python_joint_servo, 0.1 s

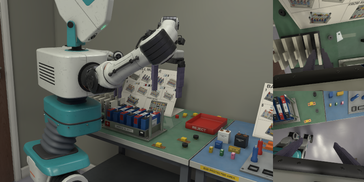R joints -2 116 33 122 -51 99 -137, 297 -325 1128, 0 0 -100, 0 -100 0, 128. L joints 96 53 -99 82 -86 86 45, 522 354 923, 0 0 -100, 29 -96 0, 24. Torso joints 358. Base. Camera -478 -1123 1399, 60 76 -24, 79 -61 3
right.servo_j([-0.031, 2.026, 0.570, 2.128, -0.899, 1.728, -2.387])
right.gripper.move(0.128)
left.servo_j([1.676, 0.933, -1.732, 1.434, -1.496, 1.504, 0.793])
left.gripper.move(0.024)
torso.move(0.358)
base.move(0.000, 0.000, 0.000)

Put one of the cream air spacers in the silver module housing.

left.servo_j([1.668, 0.934, -1.733, 1.435, -1.500, 1.495, 0.793])
